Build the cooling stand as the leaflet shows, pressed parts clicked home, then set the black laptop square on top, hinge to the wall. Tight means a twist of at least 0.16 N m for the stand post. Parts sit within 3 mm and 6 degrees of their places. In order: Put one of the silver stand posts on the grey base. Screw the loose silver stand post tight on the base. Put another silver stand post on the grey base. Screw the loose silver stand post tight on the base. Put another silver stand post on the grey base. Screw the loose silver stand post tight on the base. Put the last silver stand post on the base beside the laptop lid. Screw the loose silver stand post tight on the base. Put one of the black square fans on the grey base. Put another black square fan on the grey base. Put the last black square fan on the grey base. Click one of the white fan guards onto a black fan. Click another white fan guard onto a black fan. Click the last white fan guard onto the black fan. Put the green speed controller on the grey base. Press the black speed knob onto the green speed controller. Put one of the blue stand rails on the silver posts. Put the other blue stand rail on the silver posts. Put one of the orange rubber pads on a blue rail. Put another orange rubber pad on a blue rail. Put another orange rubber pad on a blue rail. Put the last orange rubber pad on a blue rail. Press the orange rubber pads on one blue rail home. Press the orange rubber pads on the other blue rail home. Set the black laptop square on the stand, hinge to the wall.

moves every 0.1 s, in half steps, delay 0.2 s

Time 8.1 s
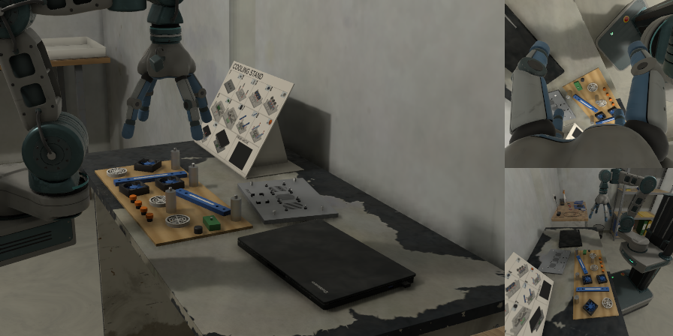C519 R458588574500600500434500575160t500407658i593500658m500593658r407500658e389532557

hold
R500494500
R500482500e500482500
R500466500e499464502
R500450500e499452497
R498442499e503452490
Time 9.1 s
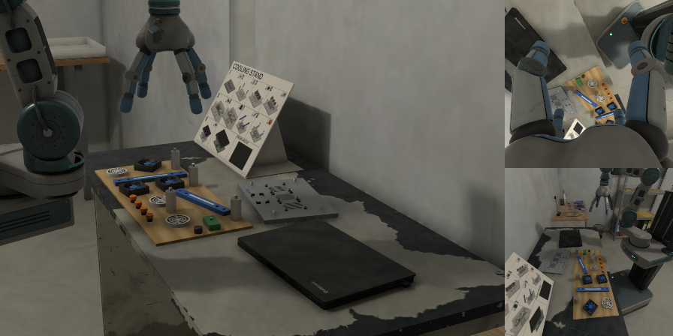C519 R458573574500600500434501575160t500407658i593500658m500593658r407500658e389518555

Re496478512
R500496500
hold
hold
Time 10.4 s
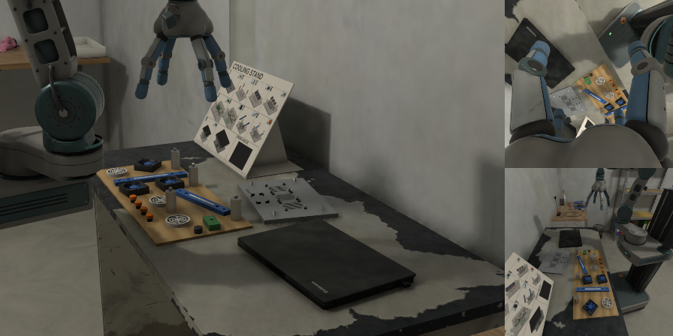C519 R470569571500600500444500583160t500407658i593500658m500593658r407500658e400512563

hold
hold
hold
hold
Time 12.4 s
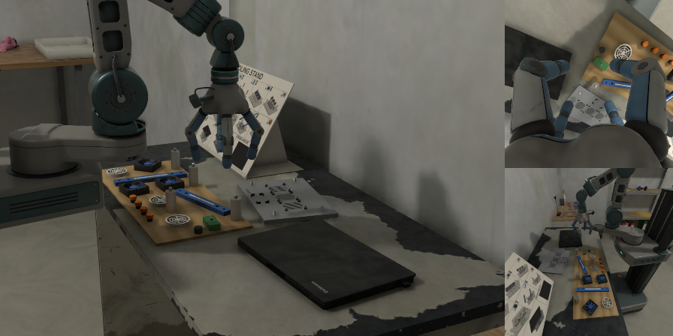C519 R485619612499600499491501600089t500448657i556500658m500556658r444500658e434511596

R514556547501516496500t500512500i488500500m500488500r512500500
R509536532501510496500t500505500i488500500m500488500r512500500
R507518517t500504500i495500500m500494500r506500500
R504506508503502499500i495500500m500495500r505500500
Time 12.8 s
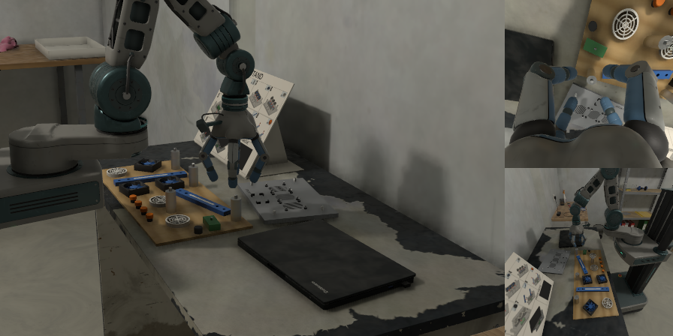C519 R489634624499600499505501600060t500463657i542500658m500542658r458500658e448513607

Rt500504499i495500498m500495498r505500498
Rt500511496i483500494m500483494r517500494
Rt500503499i495500498m500495498r505500498
Rt500507498i489500497m500489497r511500497
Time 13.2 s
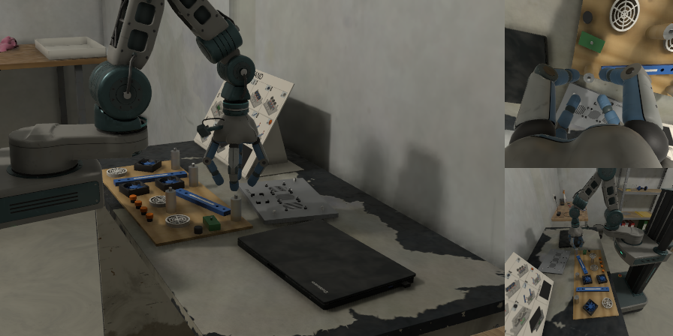C519 R489635625500600500507500600049t500466657i535500657m500535657r465500657e448514607

Rt500494502i507500503m500507503r493500503
Rt500494502i507500503
hold
R500500500500502500500
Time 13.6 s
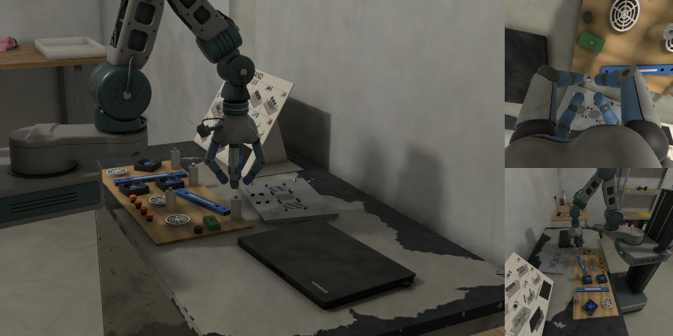C519 R489635625500600500506500600039t500470656i528500655m500528655r472500655e448514607

R503500503500514500500m500502501r498500501
R504498506500528500500
R507498511500542500500
R506500513498548499500
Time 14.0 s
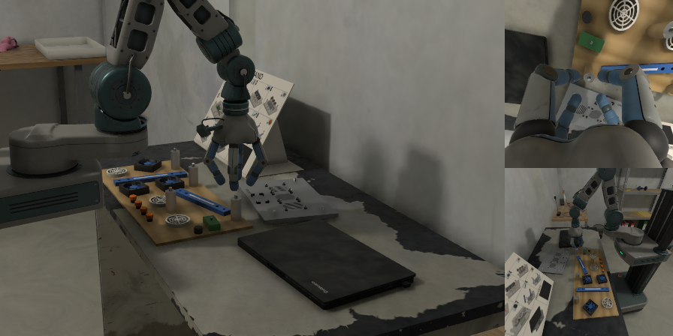C519 R490635626500600500513500599049t500465657i534500657m500534657r466500657e449514608

R505500510498540499500
R503500505500524500500
R502500501500512500500
hold
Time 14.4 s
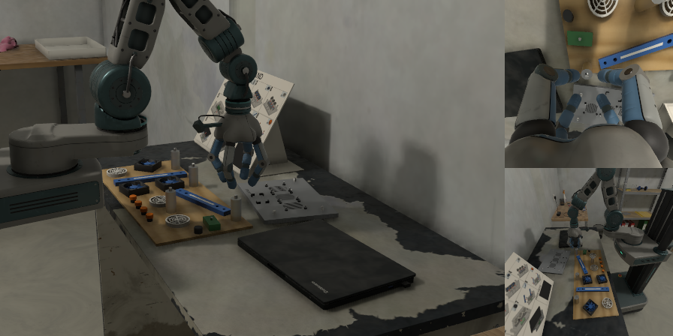C519 R491635628500600499541500591050t500465657i534500657m500535658r465500658e449514610

R499500502
hold
hold
hold
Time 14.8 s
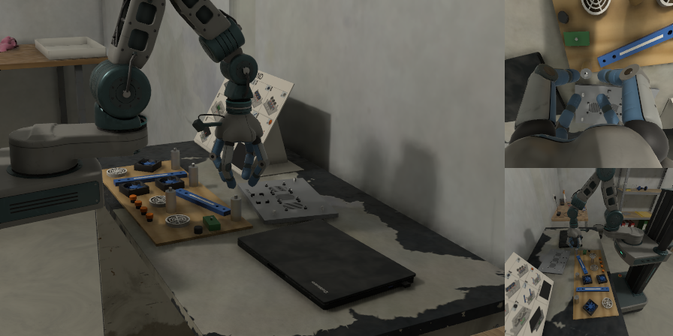C519 R491635628500600499544500590050t500465657i534500657m500535658r465500658e449514611

R499510497
R496522492502500501500
R495542490
R493554489502498501500
R494556492
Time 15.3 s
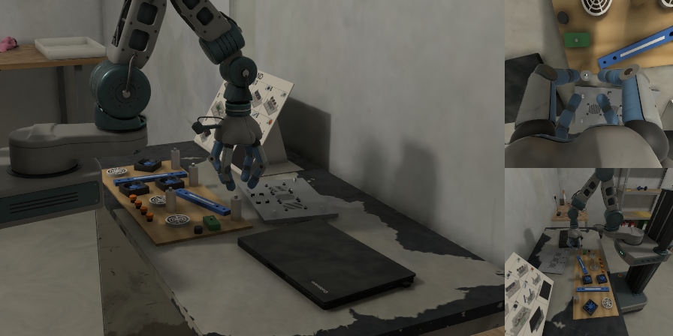C519 R491638627500600500544500590050t500465657i534500657m500535658r465500658e452515611

R497550495
R498536499
R500522500
hold
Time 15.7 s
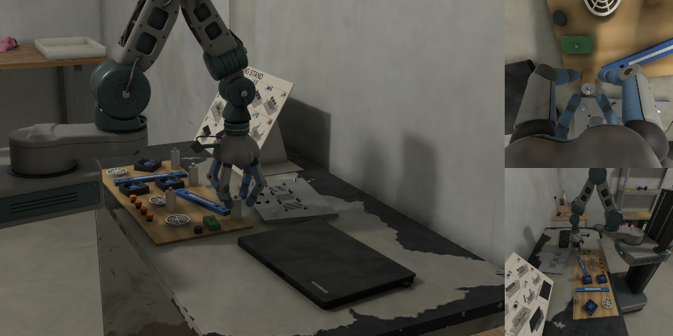C519 R490650626499600501543500590050t500465657i534500657m500535658r465500658e461520614

R500502500
hold
hold
Rt500511500i489500500m500488500r512500500
hold
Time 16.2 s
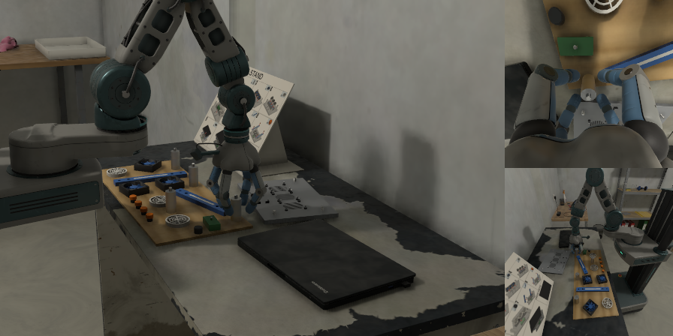C519 R490651626500600501543500590050t500465657i534500657m500535658r465500658e462521614

Rt500512500i488500500m500487500r513500500
Rt500511500i488500500m500488500r512500500
Rt500503499i496500499m500494498r506500498
Rt500505497i491500496m500490495r510500495
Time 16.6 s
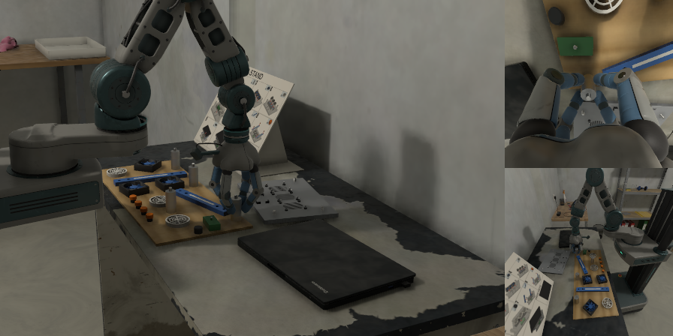C519 R490651626500600501543500590023t500479658i522500658m500521658r479500658e462521614

Rt500508495i488500493m500487492r513500492
Rt500508496m500488493
hold
hold
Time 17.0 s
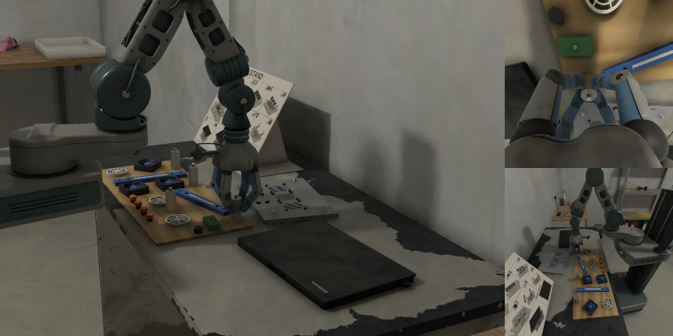C519 R490651626500600501543500590021t500480657i520500657m500519657r480500657e462521614

R500480500i488500494m500488494r513500494
R502456501500502500500
R512428502500508500500t500508496m500487493r513500493
R526414504500516500500i487500493m500486493r514500493
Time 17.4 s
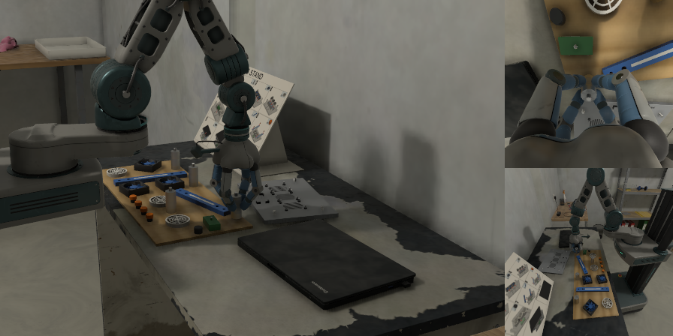C519 R490647626500600501544499590021t500480657i520500657m500519657r480500657e458518613

R558432510500536500500t500509495i485500492m500485492r516500492
R584462514499554502500
R589486516499556502500
R575496514500548500500
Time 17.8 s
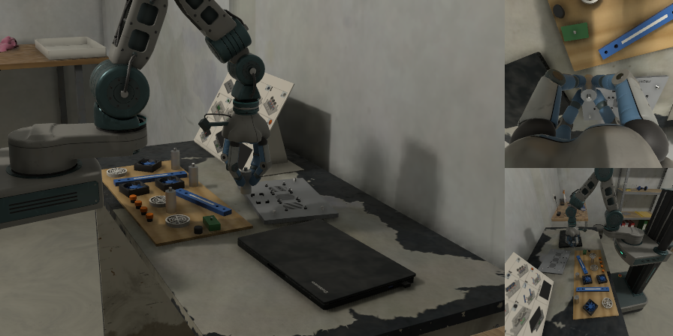C519 R501634628500600501564500577020t500480656i520500656m500519656r481500657e454516611

R549500510500534500500
R532500506500520500500
hold
R504498501501502498500
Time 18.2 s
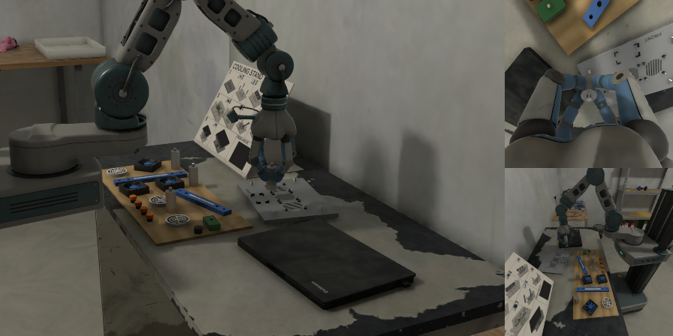C519 R512633630499600500582501558020t500480656i520500656m500519656r481500657e462520614

hold
hold
R500500500
hold
hold
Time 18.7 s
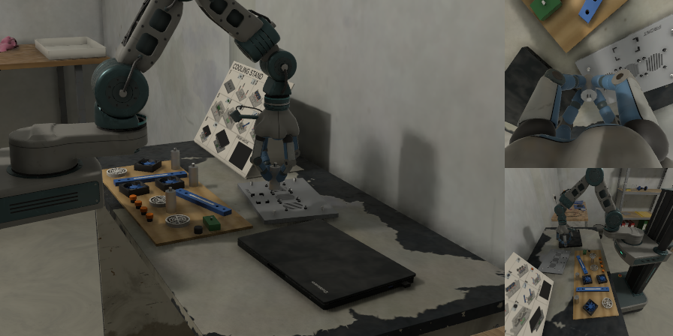C519 R513633630500600501582500557020t500480656i520500656m500519656r481500657e462520614

R500502500500482500500
R500504500500460500500
R502508501500432500500
R502512501500410500500
R503514499501400498500
